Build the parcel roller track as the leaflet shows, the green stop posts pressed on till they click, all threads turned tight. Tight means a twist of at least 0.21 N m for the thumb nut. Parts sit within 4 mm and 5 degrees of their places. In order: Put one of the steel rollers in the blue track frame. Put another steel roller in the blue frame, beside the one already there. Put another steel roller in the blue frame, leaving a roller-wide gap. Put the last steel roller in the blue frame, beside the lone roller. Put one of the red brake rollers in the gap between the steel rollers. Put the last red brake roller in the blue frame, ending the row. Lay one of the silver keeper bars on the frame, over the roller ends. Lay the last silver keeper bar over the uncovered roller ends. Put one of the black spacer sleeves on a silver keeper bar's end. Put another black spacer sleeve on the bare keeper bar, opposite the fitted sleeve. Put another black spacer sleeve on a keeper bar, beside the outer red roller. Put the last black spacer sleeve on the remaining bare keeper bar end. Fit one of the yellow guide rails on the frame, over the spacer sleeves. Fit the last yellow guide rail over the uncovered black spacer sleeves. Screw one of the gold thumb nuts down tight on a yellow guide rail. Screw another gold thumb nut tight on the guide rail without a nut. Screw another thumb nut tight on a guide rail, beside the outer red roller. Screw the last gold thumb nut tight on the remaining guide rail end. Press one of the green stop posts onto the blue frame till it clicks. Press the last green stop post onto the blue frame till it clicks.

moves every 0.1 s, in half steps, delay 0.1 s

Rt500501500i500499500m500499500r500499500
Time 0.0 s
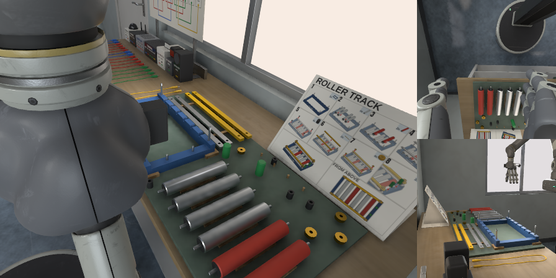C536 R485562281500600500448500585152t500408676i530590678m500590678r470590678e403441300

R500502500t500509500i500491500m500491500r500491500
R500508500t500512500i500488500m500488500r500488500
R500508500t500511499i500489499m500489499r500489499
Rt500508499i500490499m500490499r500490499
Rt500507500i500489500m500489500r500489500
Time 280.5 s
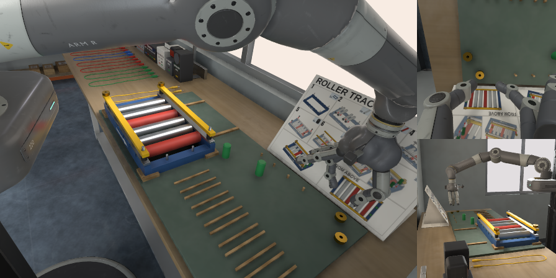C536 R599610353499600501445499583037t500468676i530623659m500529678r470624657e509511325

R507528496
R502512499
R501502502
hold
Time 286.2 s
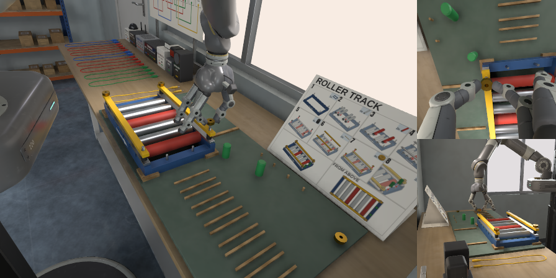C536 R514602415500600500409500458020t500477676i530605672m500521678r470599675e492473339

R500504500
R500506500
R500508500
R500510500
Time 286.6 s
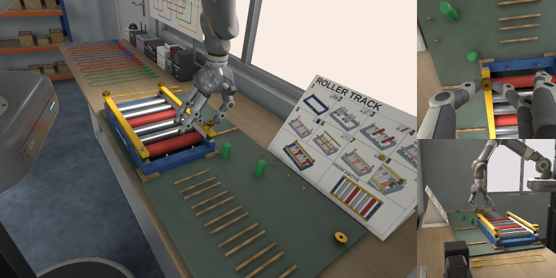C536 R514603415500600500409500458020t500477676i530605672m500521678r470599675e492474340

R500510500
R502508499
R502510499
R500508500
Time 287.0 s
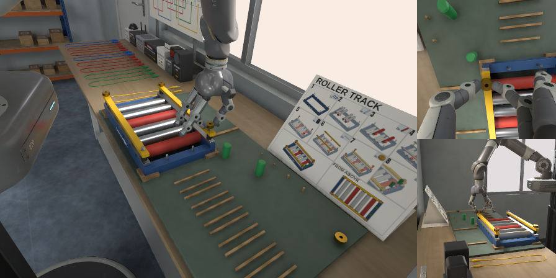C536 R514605415500600500409500458020t500477676i530606672m500521678r470599675e493475340

hold
hold
R499502498498520501500
R499502498498542501500
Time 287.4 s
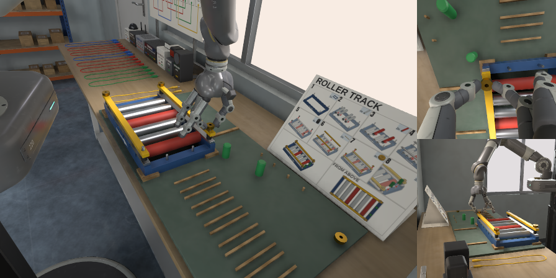C536 R514606415500600500409500458020t500477676i530606672m500521677r470599675e493476340

R499502498500568500500e494494508
R499502498500590500500
R500502497500598500500
R500502497500600500500
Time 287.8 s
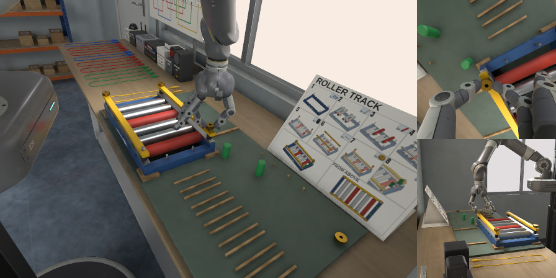C536 R514606415499600500400499505020t500477676i530606672m500521677r470599675e492474343

R499502498500602500500
R500502497498604501500e487488519
R500502497498604501500
R500502497500604500500
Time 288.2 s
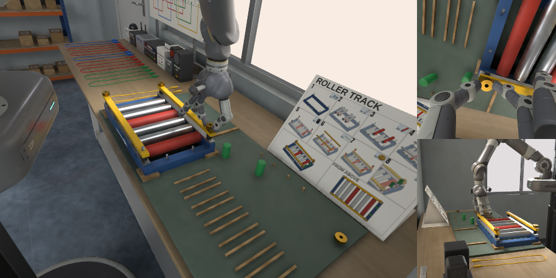C536 R514606415499600500433499574020t500477675i530606672m500521677r470599675e488471347

R499500498500604500500
R499502498500604500500
R499502498500604500500
R499500498500602500500e481490521
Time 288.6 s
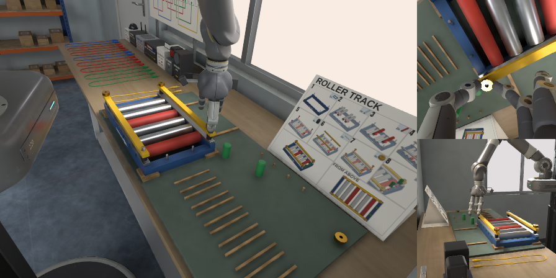C536 R514606415500600501507499600020t500478675i530606672m500521677r470599675e484467352

R499502498498602501500
R499502498498604501500
R499500498500604500500
R499500498500602500500
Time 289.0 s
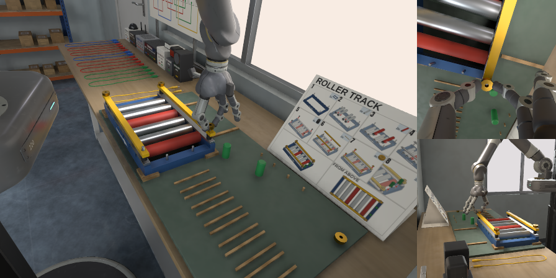C536 R514606415500600500570500572020t500478675i530606672m500521678r470599675e479465357

R499502498500602500500
R499502498500604500500
R499500498500604500500
R499500498500602500500
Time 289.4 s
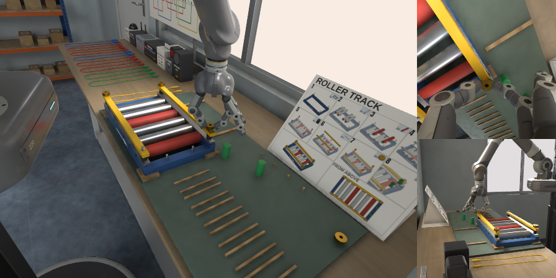C536 R514606415500600501599500490020t500478675i530606672m500521678r470599675e473463364

R499500498500602500500e476498528
R499500498500604500500
R499502498500604500500
R499502498498602501500
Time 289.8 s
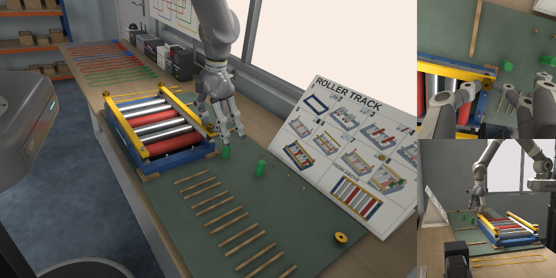C536 R514606415500600501562500421020t500478675i530606672m500521678r470599675e467462370

R499500498498602501500
R499500498499600498500e476502528
R499500498499566498500
R500500497500526500500
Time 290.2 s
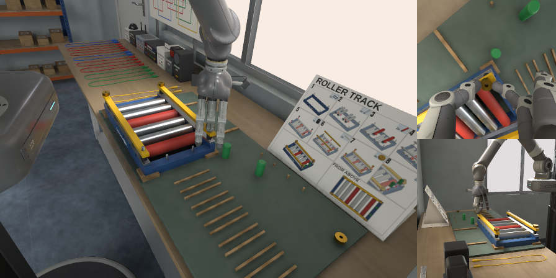C536 R514606415500600500487500401020t500477676i530606672m500521678r470599675e462462377

hold
hold
R499500498500496500500t500508497i500501499m500488496
R499500498500494500500t500501500i500501500m500498500
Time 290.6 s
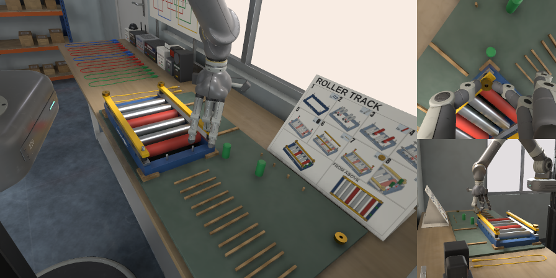C536 R514606415500600500475500403020t500477676i530606672m500521678r470599675e461462378

Rt500499500i500501500m500501500
R499502498500492500500t500498500m500503500
R500502500500478500500t500497500m500504500
R502500499500458500500t500497500
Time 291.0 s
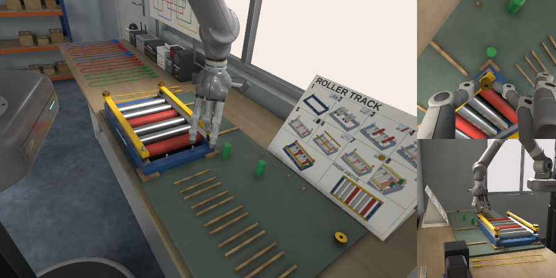C536 R514606415500600500479500402024t500475676i530606671m500523678r470599675e461462377

R502498499500430500500m500502500
R502498499500406500500t500498500i500509494m500501500r500510494
R500500500500396500500i500507495m500501500r500515491
R500500500500394500500i500513490r500515491
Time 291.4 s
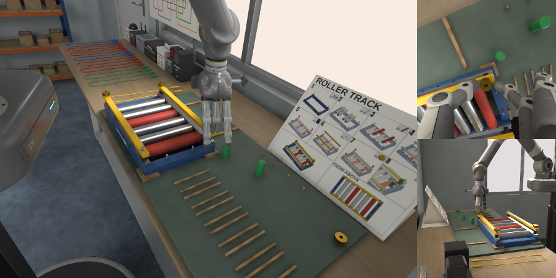C536 R514606415500600500530500405030t500472676i530607671m500526678r470601674e465462373

R500500500500396503500i500512491r500511492
R500500500500396503500t500499500i500510491r500510492
R500500500500396500500i500506495r500509492
R500498500500396500500i500504496r500508493
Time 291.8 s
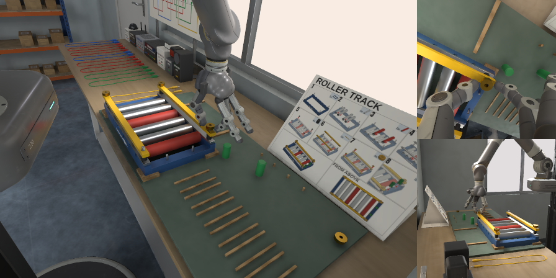C536 R514606415500600500590500457032t500471676i530621661m500526678r470617664e471462367

R500498500500396500500e530508464
R502500499500396500500
R500502497501396502500i500505496r500504496
R497500500500396503500
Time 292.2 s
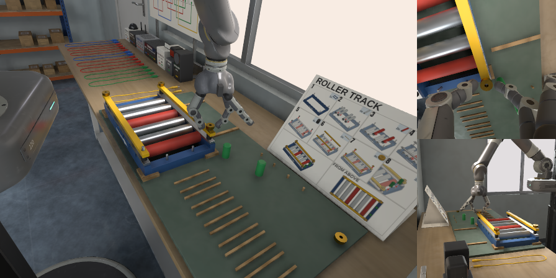C536 R514606415501600500597499526032t500471676i530621660m500526678r470622660e477464360

R500500500500396500500i500504497
R501500502500396500500r500504496
R499500498500396500500r500503497
R500500500500396500500
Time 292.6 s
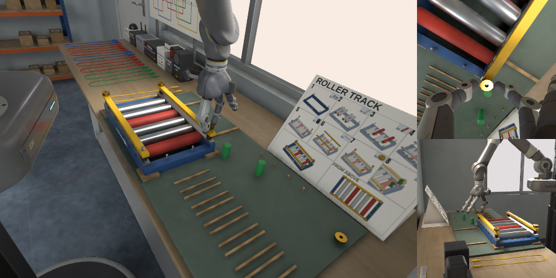C536 R514606415500600500547500588032t500471676i530626656m500526678r470622660e482466354

R500500500500396500500
R500500500500396500500
R502500499500398500500
R502500499500400500500r500503497
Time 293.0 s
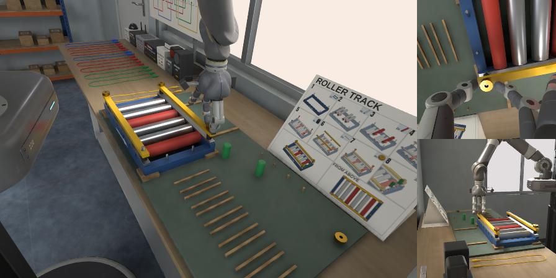C536 R514606415500600500459500591032t500471676i530624658m500526678r470621660e486469349

R500502500500400500500
R500500500499400498500e519518479
R500500500500402500500r500503497
R500500500500402500500
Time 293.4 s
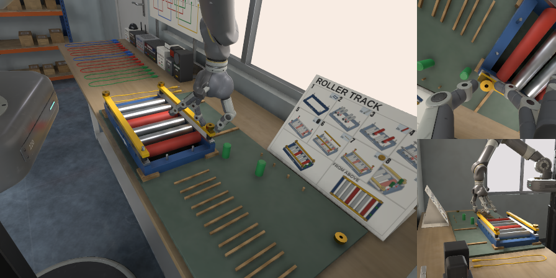C536 R514606415500600500407500536032t500471676i530624658m500526678r470620661e491473344

R500500500500400500500r500503497
R498500501500400500500r500503497e527530470
R499500498500402500500r500506495e542556451
R500502497500404500500e546570443
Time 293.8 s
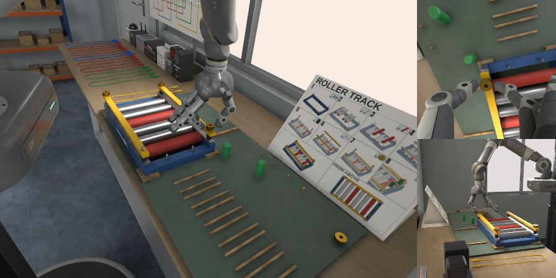C536 R514606415500600500408500460032t500471676i530624658m500526678r470618663e495477339

R503500500500424500500r500505496e530552461
R501500502500464500500r500503497
R498500501500492500500
hold
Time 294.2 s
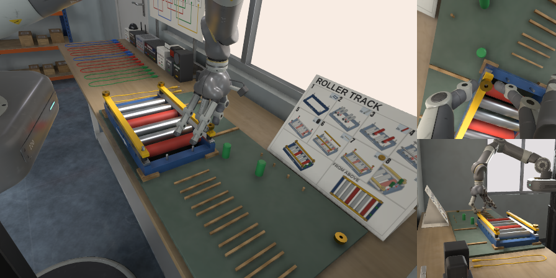C536 R514606415500600500442500419032t500471676i530624658m500526678r470623658e501488330

R500500500
Rt500506500m500495500
R500500500500502500500
R500500500500504500500t500506500m500495500
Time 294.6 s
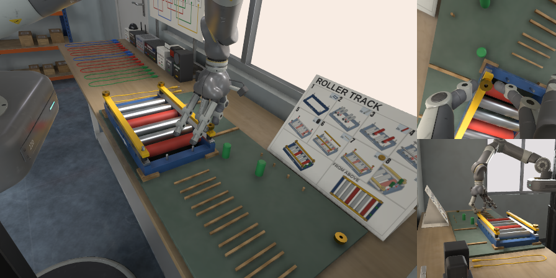C536 R514606415500600500442500419032t500471676i530624658m500526678r470625657e501488331

Rt500501500m500495500
R499500498500512500500t500505498i500499500m500493498r500499501
R499500498500528500500t500511496i500496503m500485494r500493506
R500500500500550500500t500516494i500493506m500479491
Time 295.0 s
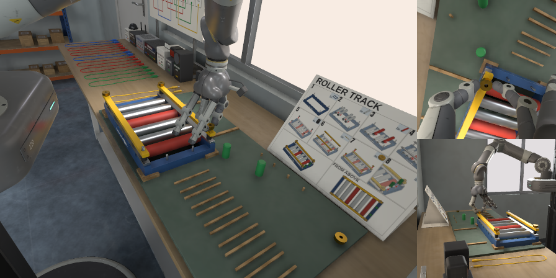C536 R514606415500600500438500422024t500475676i530623658m500522678r470625657e501487331

R500500500500574500500i500493505r500492506e487478516
R499500498500588500500t500515495i500494504m500480492r500492506e470448539
R499498498500594500500i500495503r500492506e462442545
R500498500500598500500i500499501r500492505
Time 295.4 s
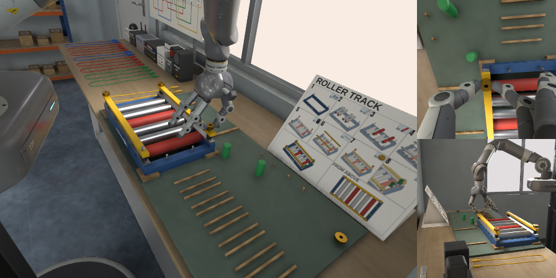C536 R514607415500600500407500463020t500476676i530610669m500520677r470615664e498482335

R502498499500598500500r500492505
R500498497500596500500i500503498r500492505
R499498498500596500500m500479492r500492505
R499498498500598500500r500492504e488486513
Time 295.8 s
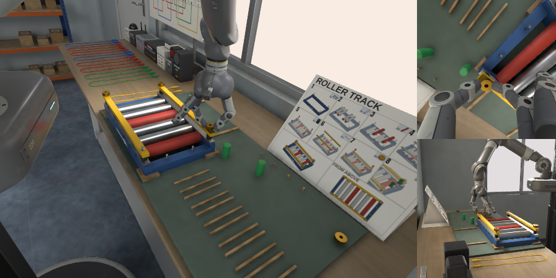C536 R514606415500600500407500537020t500477676i530607671m500521677r470606671e493475341

R499498498500600500500
R499498498500600500500r500496502
R499498498500602500500r500496502
R499498498500602500500e484486519
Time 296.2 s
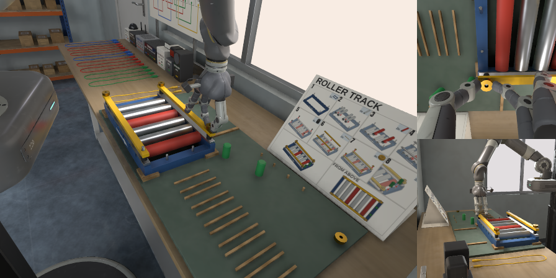C536 R514606415500600500459500591020t500477676i530605672m500521678r470598675e490472345

R499498498500602500500
R499498498500602500500
R499498498500602500500
R499498498500602500500
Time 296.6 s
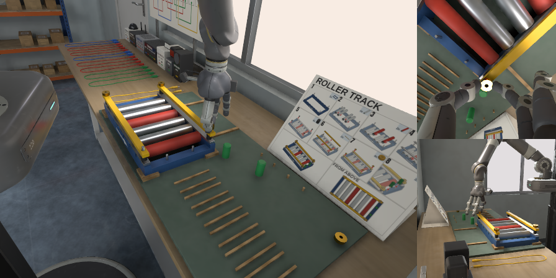C536 R514607415500600500536500593020t500477676i530605672m500521678r470595677e486469349

R499498498500602500500
R499498498500602500500e483490520
R499498498500602500500
R499498498500602500500
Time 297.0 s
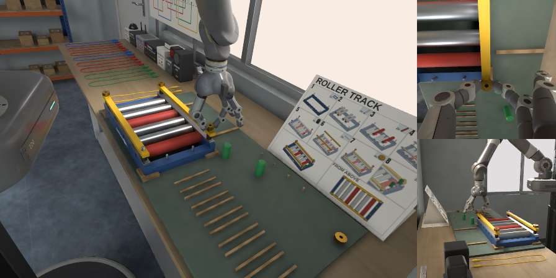C536 R514607415500600500592500540020t500477676i530605672m500521678r470595677e481466355

R499498498500602500500
R499498498500602500500
R499498498500602500500
R500498497500602500500
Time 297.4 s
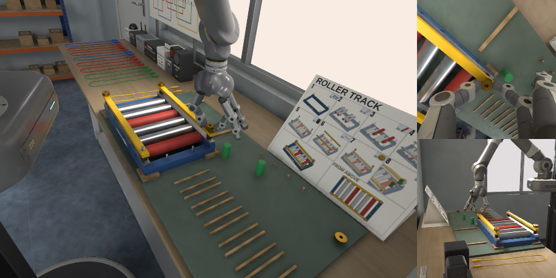C536 R514607415500600500593500462020t500477676i530605672m500521678r470595677e476464361

R500498497500602500500e480494522
R500498497500602500500
R500498497500602500500
R499498498500602500500
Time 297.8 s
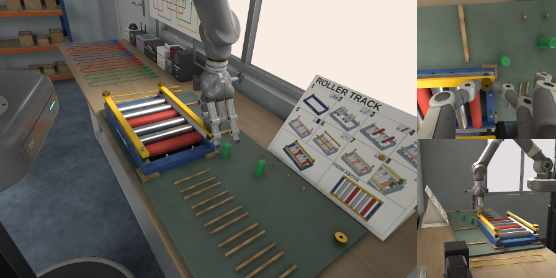C536 R514607415500600500538500407020t500477676i530605672m500520678r470595677e471462367

R499498498500602500500
R499498498500596500500
R499498498499562498500e486500514
hold
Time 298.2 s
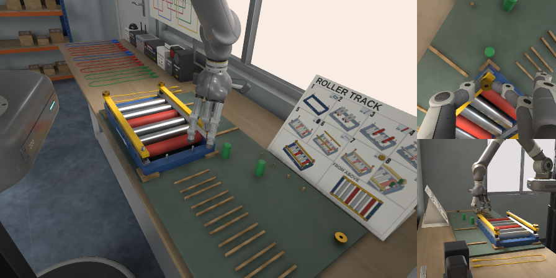C536 R514607415499600500470500404020t500477676i530605672m500520678r470595677e465462373

R500498497500502500500
hold
Rt500512496i500502499m500483494
R500498497500496500500t500504499i500501499m500493498
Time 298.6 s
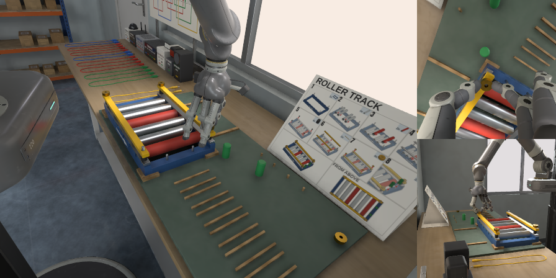C536 R514607415500600500453500412020t500477676i530605672m500520678r470595677e465462373

Rt500499500i500499500m500501500
R500498500500496500500t500498500i500499500m500502500
R500498500500494500500t500497500i500498502m500503500
R500500500500480500500t500497500i500497502m500504500
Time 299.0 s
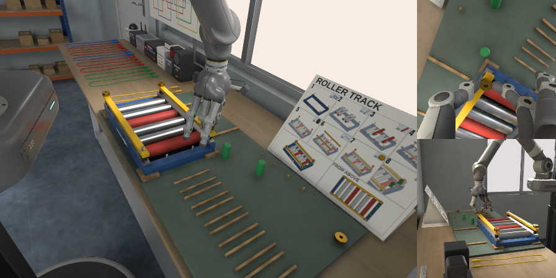C536 R514606415500600500455500411025t500474677i530604672m500522678r470595677e465462373

R500500500500460500500t500497500i500508495m500504500r500514493
R500502500500434500500t500498499i500514490r500517491
R500502500500410500500i500512491r500517490
R500500500500400500500i500511492r500513491
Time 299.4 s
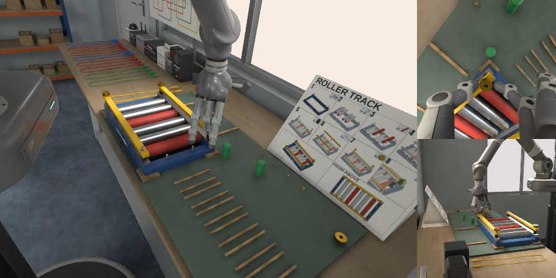C536 R514606415500600500476500403031t500472677i530607671m500526678r470602673e467462371

R500500500500398500500i500509492r500511491
R499500498500398500500i500507494r500510492
R499500498501400502500i500504496r500507494
R500500500501400502500e531508466
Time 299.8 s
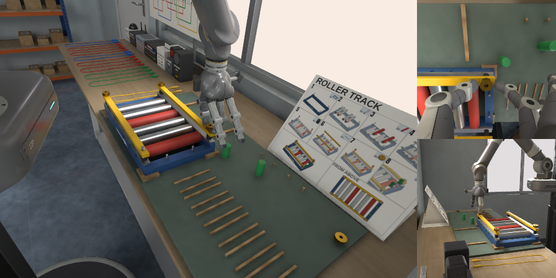C536 R514607415500600500559499419033t500471676i530622659m500527678r470620661e472463365

R500500500500398500500r500501499
R500500500500398500500i500501499r500503498
R500500500500398500500
R502498499500400500500r500502498
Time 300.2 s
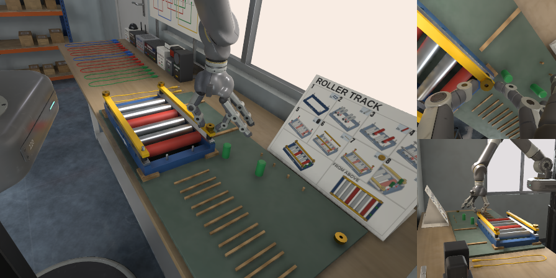C536 R514607415500600500599500485033t500471676i530624657m500527678r470623658e478464359

R499500498498400501500e527514470
R499500498498398501500
R502500499500398500500
R500500500500398500500
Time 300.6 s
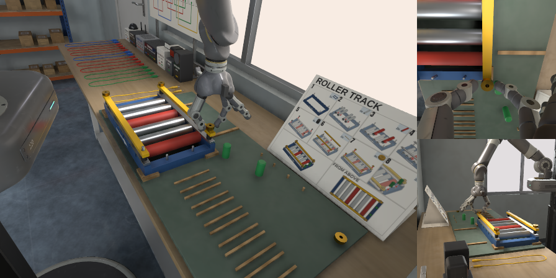C536 R514607415500600500586500552033t500471676i530624657m500527678r470625656e483467353

R500500500500398500500
R500500500500400500500
R499500498498400501500
R500500500498398501500e522520476
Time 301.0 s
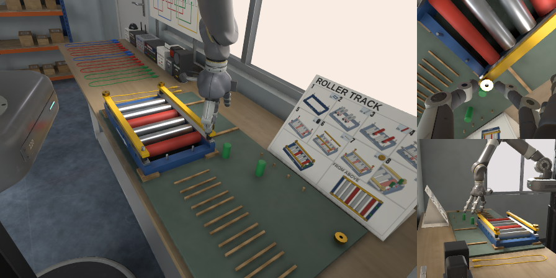C536 R514606415501600500523500597033t500471676i530624657m500527678r470625656e487470348

R501500502500398500500
R502502499500400500500
R500500500500402500500
R498500501500404500500
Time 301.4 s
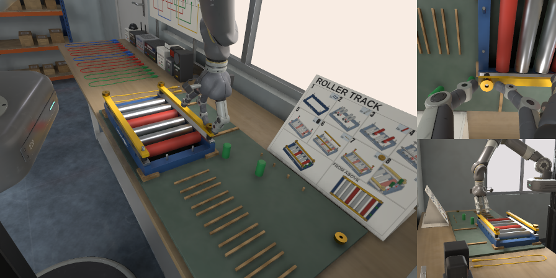C536 R514607415500600500439500579033t500471676i530624657m500527678r470625656e491474343

R500500500500404500500
R500500500500404500500e514518483
R500500500500404500500
R502500499500404500500
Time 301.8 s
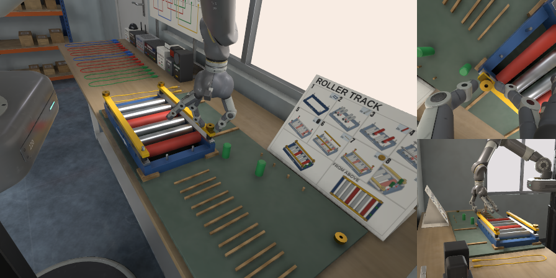C536 R514607415500600500403500525033t500471676i530624657m500527678r470625656e494477339

R500500500500404500500
R500500500500404500500e516520481
R500500500500406500500e530544464
R500500500500422500500e528544465
